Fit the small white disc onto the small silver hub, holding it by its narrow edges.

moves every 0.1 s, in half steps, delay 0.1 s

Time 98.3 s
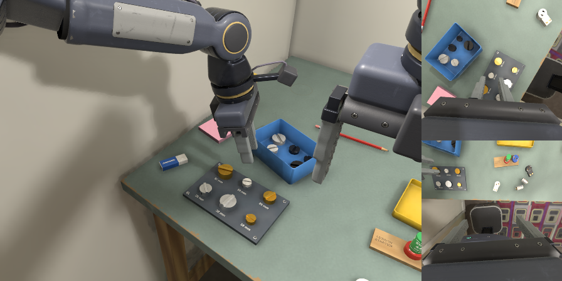C541 R536558294500600500583500445110e536492214 L515604359523597493471500404029e439521326

hold
hold
hold
hold
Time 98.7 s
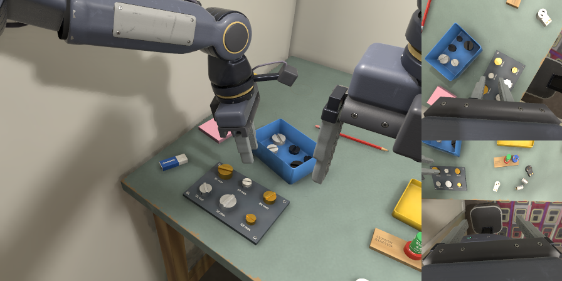C541 R536558294500600500583500445110e536492214 L515604359523597493471500404029e439521326

hold
hold
hold
hold
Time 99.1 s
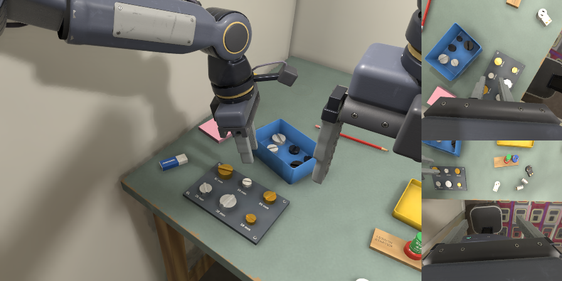C541 R536558294500600500583500445110e536492214 L515604359523597493471500404029e439521326

done
